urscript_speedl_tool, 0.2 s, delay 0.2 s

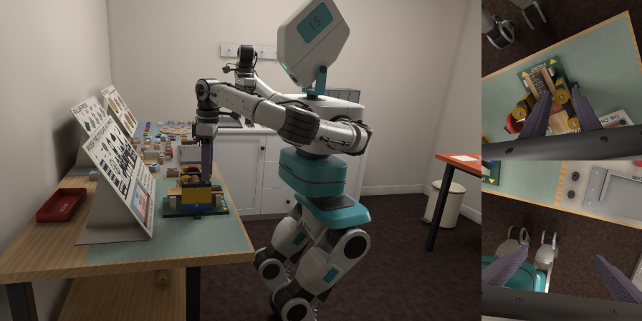R 22 245 1336, 0 100 0, -29 0 96, 128. L -86 353 933, 0 100 0, -5 0 -100, 40. Base. Camera 1327, 2 31 95, 100 -5 0

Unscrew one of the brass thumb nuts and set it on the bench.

speedl(in_tool([0.000, 0.000, 0.000, 0.00, 0.00, 0.00]), a=5) # right
rq_move(0) # right
speedl(in_tool([0.000, 0.000, 0.000, 0.00, 0.00, 0.24]), a=5) # left
rq_move(247) # left
set_base([0.000, 0.000, 0.00])
